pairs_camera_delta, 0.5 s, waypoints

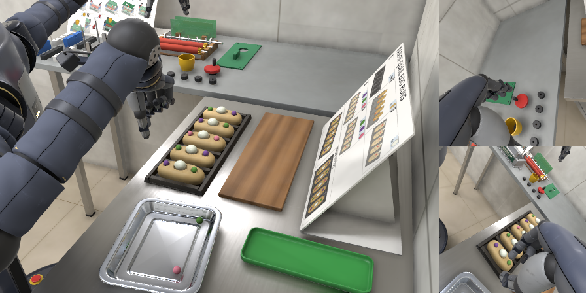R -137 -39 764, 1 82 57, -4 -57 82, 11, tips 15 28 125, 15 65 125, 6 44 74, -10 40 66, -22 39 59. L -158 -399 1214, 1 83 56, -96 17 -24, 96, tips 15 12 123, 21 -106 124, 4 -106 125, -13 -107 122, -28 -104 102. Camera 605, -1 -83 -56

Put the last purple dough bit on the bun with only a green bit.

R: position x=+0 y=-1 z=-7 rotation rx=+0.0 ry=-0.1 rz=-0.3 grip=+1 thumb thumb_x=+0 thumb_y=+0 thumb_z=+0 index index_x=+0 index_y=+0 index_z=+0 middle middle_x=+0 middle_y=+0 middle_z=+0 ring ring_x=+0 ring_y=+0 ring_z=-1 little little_x=+0 little_y=+0 little_z=-1 | L: position x=+0 y=+0 z=+0
